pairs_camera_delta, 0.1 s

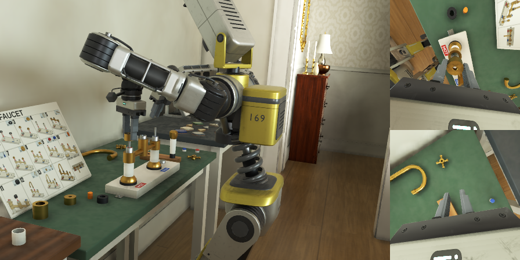R -181 -70 1859, -40 82 42, 57 -13 81, 24. L -214 18 1365, -6 98 20, -64 -19 74, 35. Base. Camera 502, 6 -98 -20

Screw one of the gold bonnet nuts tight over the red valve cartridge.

R: position x=+0 y=+0 z=+0 | L: position x=-1 y=+16 z=+3 grip=-10 | base forward=+0 left=+0 turn_left=+0.0
